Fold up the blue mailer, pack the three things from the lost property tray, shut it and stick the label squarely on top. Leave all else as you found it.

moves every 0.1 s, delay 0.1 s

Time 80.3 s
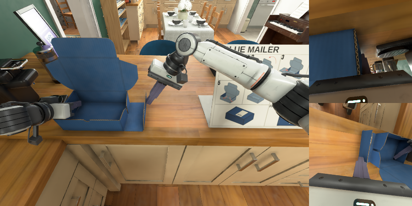C545 R492597348453588501412453503000e580549300 L412603355501559581400499502009e363539247 E500545

R499523501
R496507501502500502500
R492491501505500504530e508498498
R492485501507499508500
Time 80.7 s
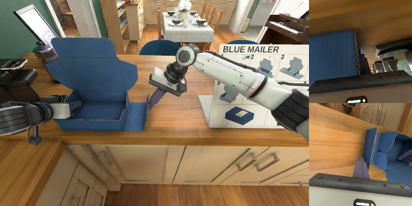C545 R492602348451587503413451502000e581553298 L411603354501559581400499502009e363539247 E500545

R492485501509499512500
R487485503511498514500
R479484504513497514500
R473486504515497513500
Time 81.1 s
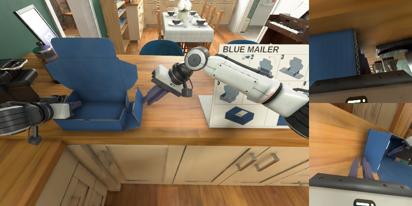C545 R488595349437577514422438492025e588556295 L411603355501559580400499502009e363539247 E500545

R473489504516497510500 L501508501505500499500
R477493504514498506500
R482498503511499503500
R485500503509499501500
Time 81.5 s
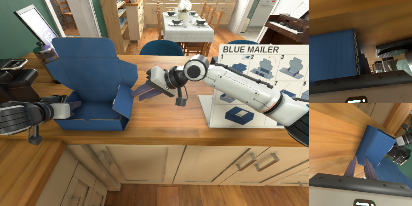C545 R479589351427563528432431475030e590560293 L411603355501560580400499502009e363539248 E500545

R486500504509499500500
R486500504510500499500
R487500504510501498500
R487500503510501498500e493499503
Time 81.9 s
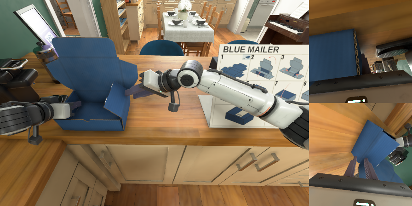C545 R473587351426558536432435465030e588562293 L412603355501559580400499502009e363539248 E500545

R487501502510501497500
R487505494509503493500
R488511488508507489500
R491515490507510486500
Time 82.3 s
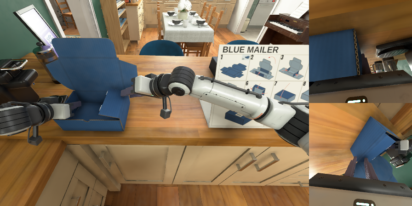C545 R469587350432556547426446459030e585562294 L411603355501559580400499503009e363539247 E500545

R498516500507512485504
R498513504507513485500
R498514505506513485508
R497514505505513486500
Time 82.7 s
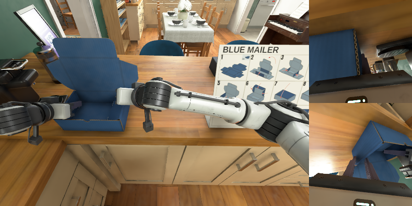C545 R467592349455562564411466469039e573563298 L412603355502559581400499503009e363539248 E500545

R499512505505514487500
R499513504504515487500
R500514504503515487500
R500514504502515487500
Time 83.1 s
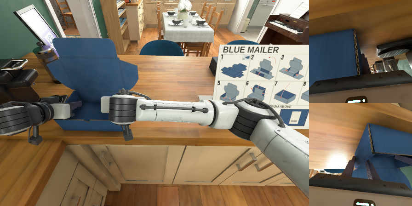C545 R466596351481563575402486487039e556562300 L412603355502559581400499503009e363539248 E500545

R501514504501514487490e459494495
R506511505501508485461
R511508507500503483500
R511505505499500488500
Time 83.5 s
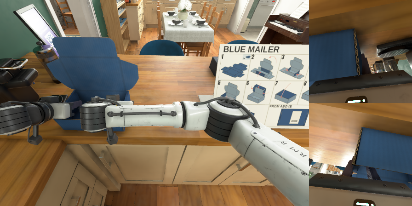C545 R468601352507562578400507503032e539559298 L412603355502559581400499503009e363539247 E500545

R509506504499501493500
R505505502
R505505503
R505505504499503494500
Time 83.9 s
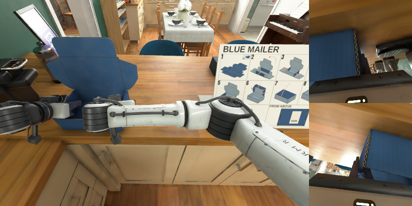C545 R469601352506562578400510500011e540559298 L412603355503559581400499504009e363539247 E500545

R505505504499504495500
R504505504499504498500
R503504504499504500500
R504504504499503499500
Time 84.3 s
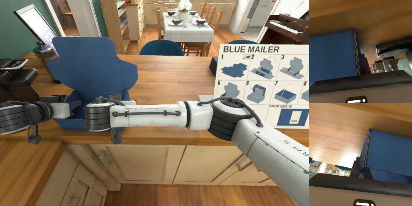C545 R469601352504562578400505501010e541559298 L412603355502559581400499504009e363539247 E500545

R504504503
hold
hold
R502504503503501500508
R500504503507501503500
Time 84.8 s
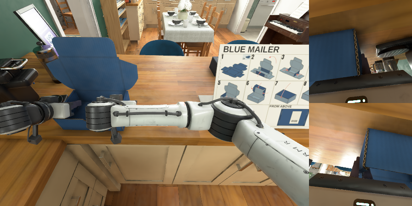C545 R469601352503562578400503502009e542560298 L412603355502559581400499503009e363539247 E500545

R500508503508501502500
R500512503
R500517503506500500500
R500518502e500506498
